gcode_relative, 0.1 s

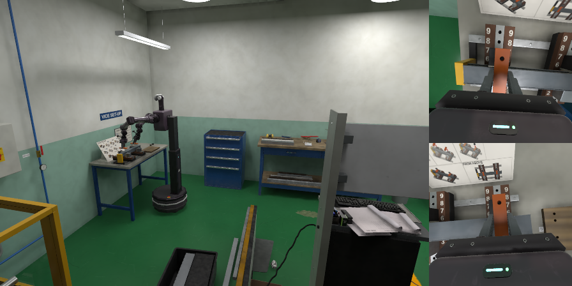R 483 75 198, 50 0 -87, 0 -100 0, 29. L 484 335 197, 17 0 -98, 1 -100 0, 29. Base. Camera -1486 2988 1052, 25 -94 -25, -97 -25 0

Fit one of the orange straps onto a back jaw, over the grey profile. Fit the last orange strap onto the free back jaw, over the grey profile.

T1 G91 G1 X0.1 Y2.3 Z0.0 A0.0 B0.0 C0.0 S0.0
T2 G91 G1 X-0.3 Y2.2 Z-0.8 A0.0 B0.0 C0.0 S0.0
